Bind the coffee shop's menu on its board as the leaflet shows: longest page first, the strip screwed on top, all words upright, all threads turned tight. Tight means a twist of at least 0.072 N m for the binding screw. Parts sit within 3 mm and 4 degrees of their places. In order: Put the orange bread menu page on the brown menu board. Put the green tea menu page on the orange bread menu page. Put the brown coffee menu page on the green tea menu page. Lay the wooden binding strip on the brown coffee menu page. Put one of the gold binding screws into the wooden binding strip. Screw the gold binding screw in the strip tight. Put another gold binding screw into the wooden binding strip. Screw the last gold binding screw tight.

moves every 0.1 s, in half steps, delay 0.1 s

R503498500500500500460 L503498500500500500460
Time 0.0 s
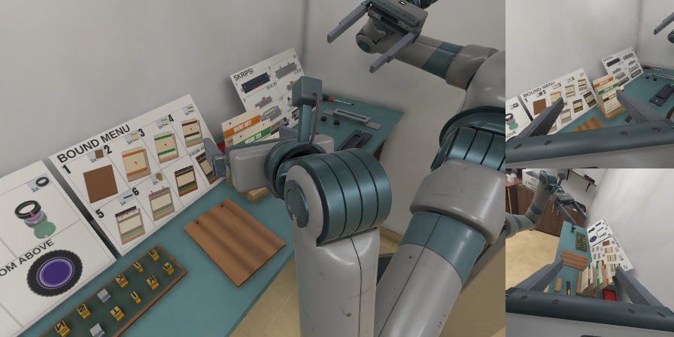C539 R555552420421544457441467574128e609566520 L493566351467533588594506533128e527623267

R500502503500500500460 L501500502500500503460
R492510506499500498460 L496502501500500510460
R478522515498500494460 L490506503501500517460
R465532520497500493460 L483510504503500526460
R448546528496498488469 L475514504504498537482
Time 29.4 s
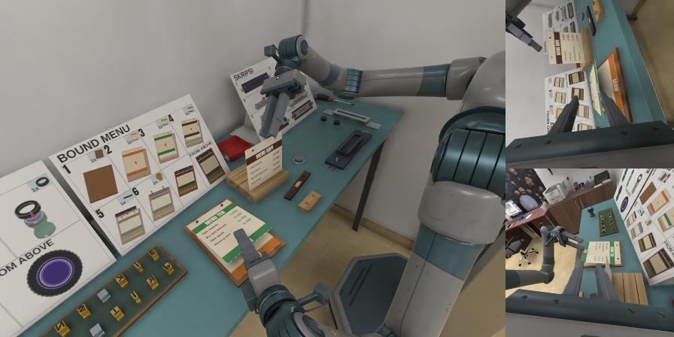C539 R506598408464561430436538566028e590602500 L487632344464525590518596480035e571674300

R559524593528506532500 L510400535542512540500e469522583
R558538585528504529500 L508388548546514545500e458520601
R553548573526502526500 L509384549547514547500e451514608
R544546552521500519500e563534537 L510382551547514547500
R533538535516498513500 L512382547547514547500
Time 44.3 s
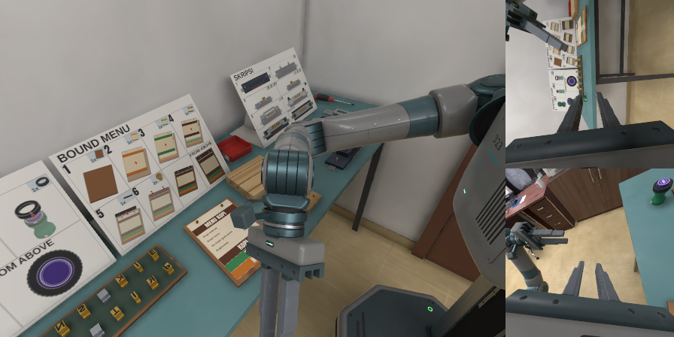C539 R503618276491575434439548563028e528601397 L506629228429533562534593488035e601669219

B494517526
B497508511
hold
hold
hold
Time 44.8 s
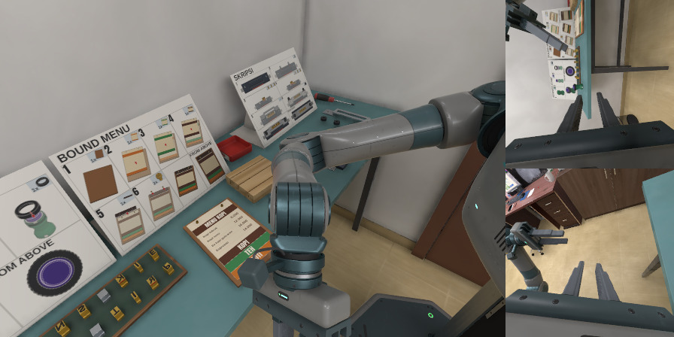C539 R506618266494574434436548560028e526601387 L511628219426533558534593489035e607669213

hold
R506502513501500502510 L493498511504502499515
R508504535501500504500 L481494528507504497500
R510510567501500507500 L461490554515506493500
R514514588500498510500 L445486575522510490500
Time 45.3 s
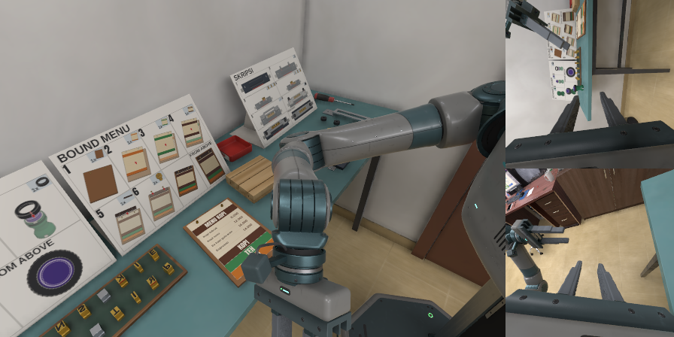C539 R507619270492575434435547560038e526602391 L508628222428532561536593493050e604669213

R519520610502498512500 L431484593527512486500
R522522623500498513500 L426482606530514483500e414500520
R523522631501498514500 L428478614529516482500e409498527
R525522634503496513500 L431476619528516480500e405496532
R525522634503496513500 L437474622525516477500e407492534
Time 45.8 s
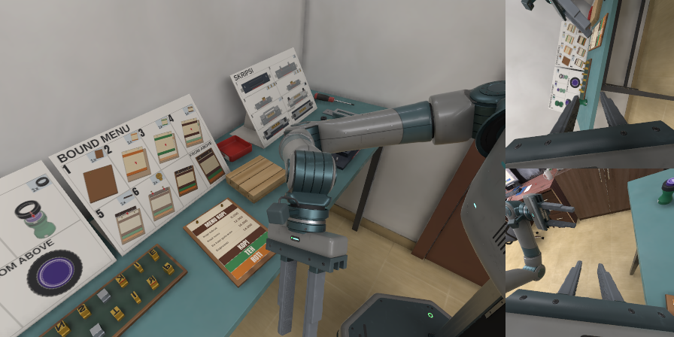C539 R511623293486574434431540560038e531607411 L494625242437527573546589506050e590669217

R525522634503496513500 L442476626522516477500e409492537
R523522635501498514500 L447474629521516475500e410490541
R523520635501498514500 L451474631518516475500e412488547
R525522634503498513500 L458474633517516473500e413486552
R525522634503496513500 L464476634514516473500e416484555
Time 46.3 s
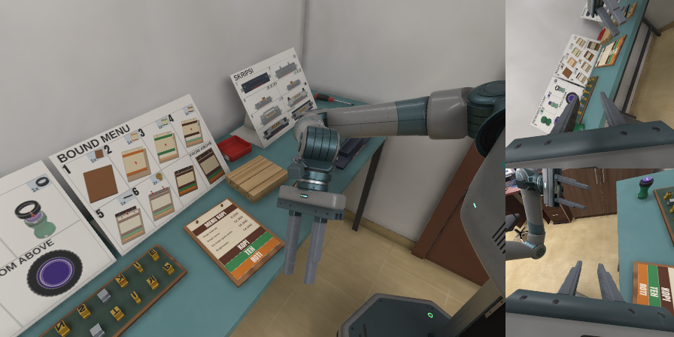C539 R516628321479573435426532559038e545611439 L482621269452525584562577513050e571667225

R525522634503496513500 L471480636512516470500e419482559
R525520634501496514500 L475480638509514470500e422480563
R525518634503498516500 L482484640506514469500e426480567
R525520634503498516500 L489488640503514469500e431478571
R525518634503498513500 L494494640501512466500e435478575
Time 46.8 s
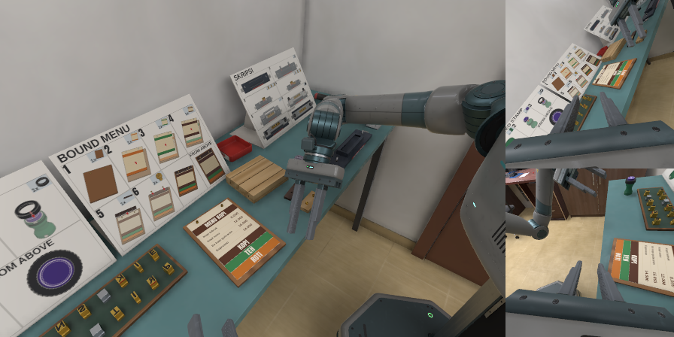C539 R521633350473571435422523558038e569612465 L476617298468527591579560510050e554664237

R524518632503498513500 L499500639497510464500e440476576
R524518632501498514500 L506506639494508464500e447476578
R524518632503498516500 L511514635491508463500e451476580
R525518634503498516500 L515526631487504462500e460478581
R524516632501498514500 L517540627482500461500e464480580
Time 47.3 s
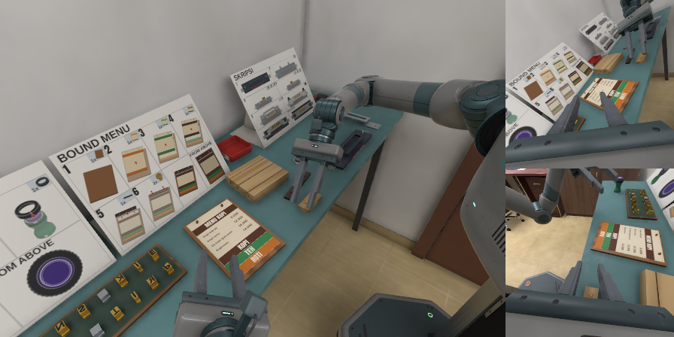C539 R526637379466569436419513557038e601604484 L476619328483537591593537502050e542659253

R525516631501498514500 L519556620476496460500e472480571
R524516629503498513500 L519570610473492460500e474478544
R523514622504498515500 L517582589470488463500e483484529
R522512611503498513500 L514588566472486468500
R516508587503498510500 L510584541480488478500
